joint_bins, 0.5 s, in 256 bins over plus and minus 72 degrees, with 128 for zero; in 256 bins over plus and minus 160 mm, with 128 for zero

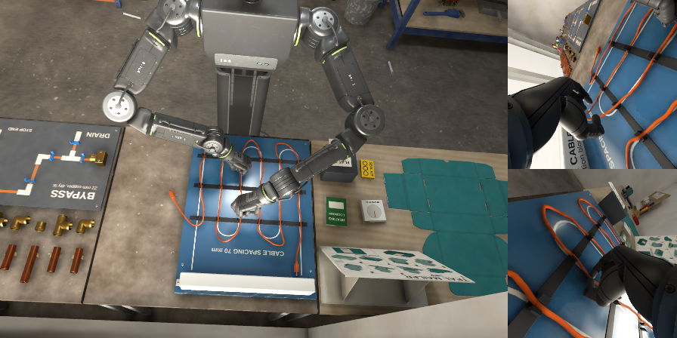R joints 60 34 -106 113 42 -36 2, 347 11 19, 16 0 -99, 0 100 0, 0, tips 15 31 90, 16 44 92, 6 38 53, -9 36 47, -18 35 43. L joints 68 34 -90 89 84 -37 -51, 542 32 96, 35 -3 -94, 7 100 0, 12, tips 14 -22 91, 14 -57 91, 6 -36 62, -8 -34 55, -18 -33 50. Torso joints 781. Base. Camera 914 -16 1137, -46 6 -89, -3 100 9

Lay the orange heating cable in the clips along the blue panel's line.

128 128 128 128 128 128 128 1 128 128 128 128 128 128 128 128 128 128 128 128 128 128 128 120 114 135 100 148 124 84 39 128 128 128 128 128 128 128 128 128 128 128 128 128 128 128 128 128 128 128
